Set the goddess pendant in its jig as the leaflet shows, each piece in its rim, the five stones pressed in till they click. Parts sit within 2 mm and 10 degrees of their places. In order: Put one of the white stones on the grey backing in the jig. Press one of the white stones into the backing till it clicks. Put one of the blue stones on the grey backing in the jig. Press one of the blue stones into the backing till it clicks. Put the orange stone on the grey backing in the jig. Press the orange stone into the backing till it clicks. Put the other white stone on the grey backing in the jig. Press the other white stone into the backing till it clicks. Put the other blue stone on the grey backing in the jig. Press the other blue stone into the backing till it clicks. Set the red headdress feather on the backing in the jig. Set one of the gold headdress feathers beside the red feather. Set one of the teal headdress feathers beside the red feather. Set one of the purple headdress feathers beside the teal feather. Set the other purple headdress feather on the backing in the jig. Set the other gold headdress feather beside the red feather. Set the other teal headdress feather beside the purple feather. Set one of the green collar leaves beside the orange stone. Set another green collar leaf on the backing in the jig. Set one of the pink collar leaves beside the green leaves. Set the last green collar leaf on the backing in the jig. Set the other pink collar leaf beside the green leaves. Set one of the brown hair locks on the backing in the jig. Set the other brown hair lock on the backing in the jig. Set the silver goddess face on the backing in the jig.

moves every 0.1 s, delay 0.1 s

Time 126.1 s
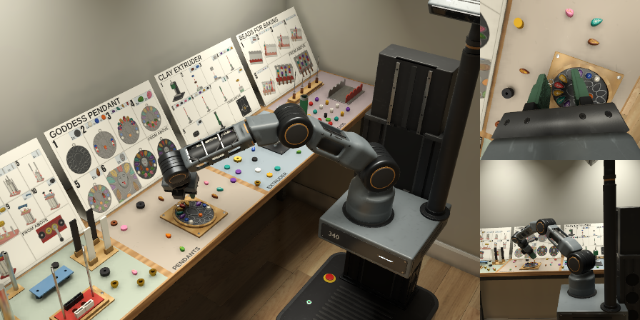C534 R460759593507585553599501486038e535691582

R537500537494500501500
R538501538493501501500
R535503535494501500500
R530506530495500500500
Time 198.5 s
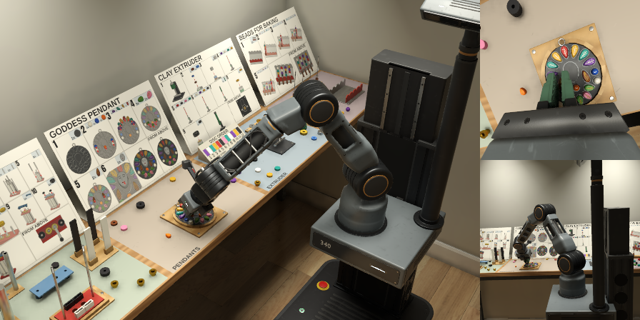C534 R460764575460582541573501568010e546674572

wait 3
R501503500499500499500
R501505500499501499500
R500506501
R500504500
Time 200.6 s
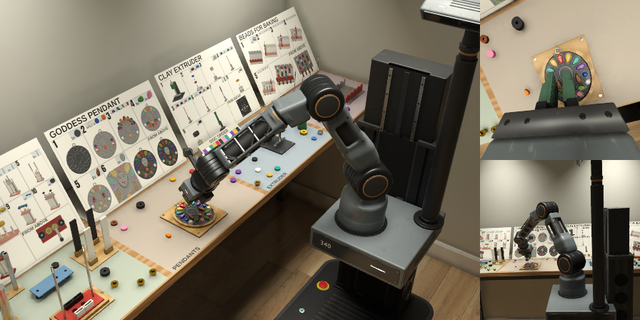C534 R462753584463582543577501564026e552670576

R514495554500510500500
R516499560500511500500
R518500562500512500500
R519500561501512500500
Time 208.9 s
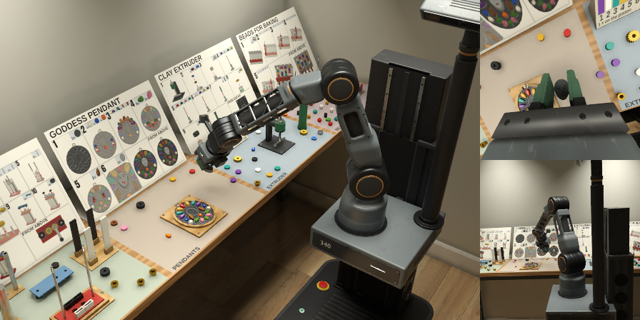C534 R468748604461582541574501567026e561665584

R475523449500487500500
R478527456499489500500
R483526468499492500500
R490523480500495500500
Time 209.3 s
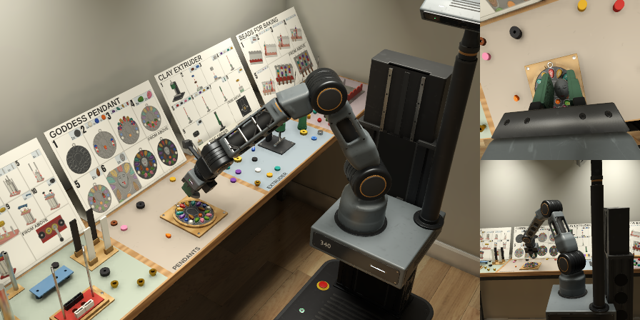C534 R459758585455582535563501578026e551670578

R495516491500497500500
R498510497
hold
R500502500
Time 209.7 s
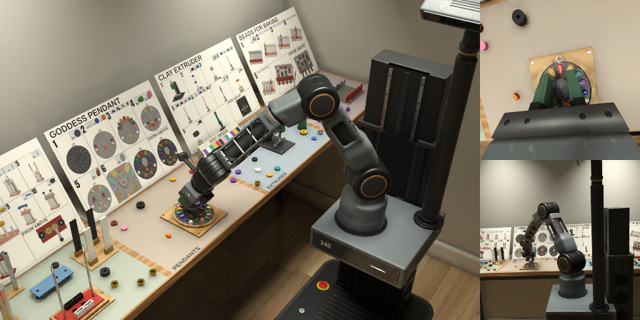C534 R458763583454582534560501580026e548672577

hold
hold
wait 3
R502504500
R503508500500500501500
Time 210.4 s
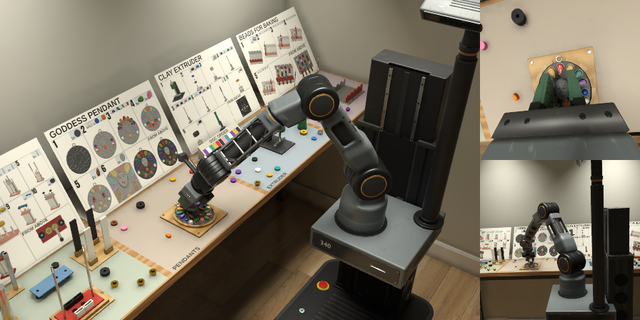C534 R458763583454582534561501580026e548672577

R502509500
R500506499
R500504500
R500503500500500500503
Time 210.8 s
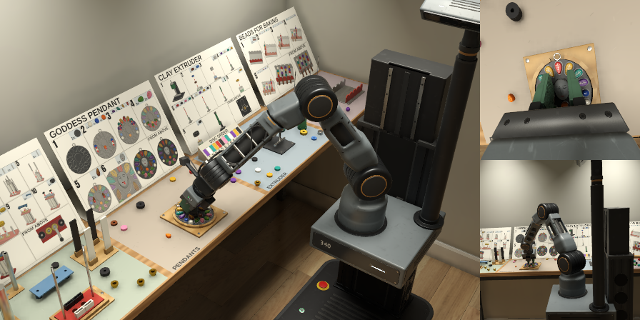C534 R458766583453582534560502580026e547673577

hold
hold
hold
hold
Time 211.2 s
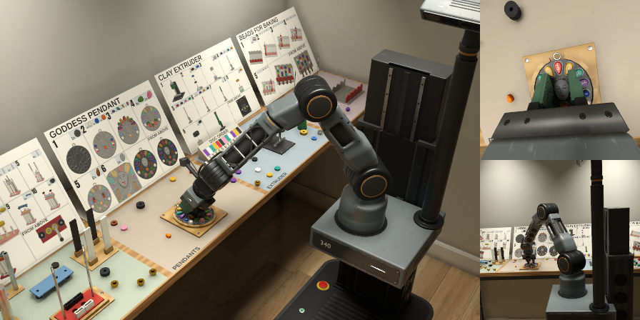C534 R458767583453582534561502580029e546673577

hold
R500495500
R500489500
R500478499500500499500
R502469498499500498540
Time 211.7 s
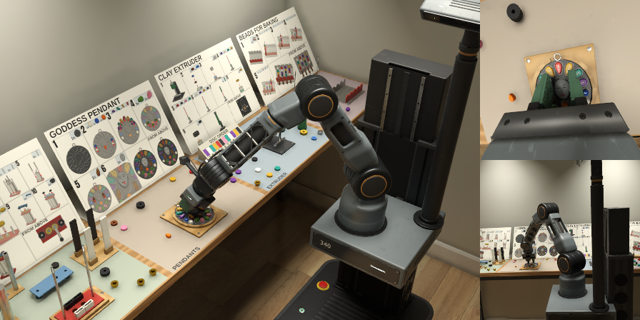C534 R459764583454582534561502580029e549671577

R507461494497500496540
R513458491494500492540
R517463487492500489540
R519470485491500488540
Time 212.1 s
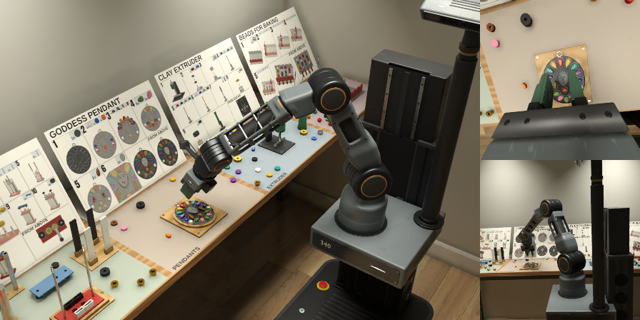C534 R462747580461587529561501580031e558666579

R515480487492500490540
R510489491494499493540
R504497496497500496540
R501499499
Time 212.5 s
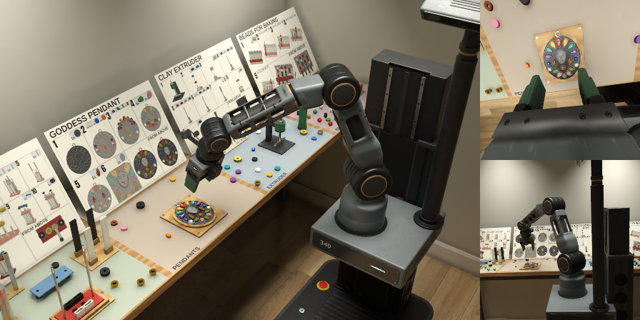C534 R468740575472594519560502580067e561665579

R500500500500500500500
hold
hold
hold
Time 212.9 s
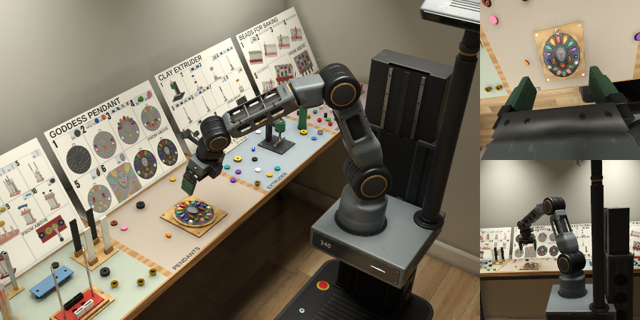C534 R468739575472594519560502580094e561665579

hold
hold
hold
hold
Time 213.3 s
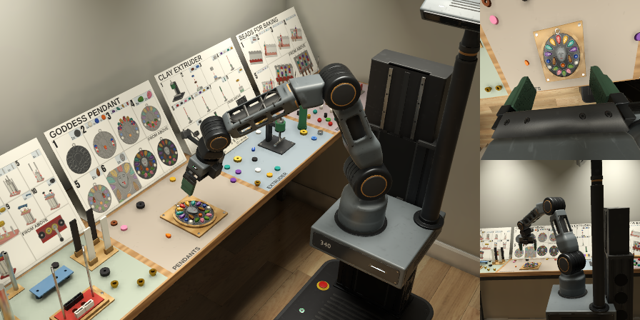C534 R468739575472594519560502580094e561665579

hold
hold
hold
hold
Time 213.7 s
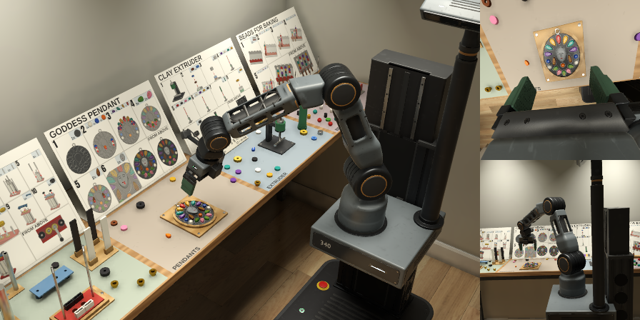C534 R468739575472594519560502580094e561665579

done
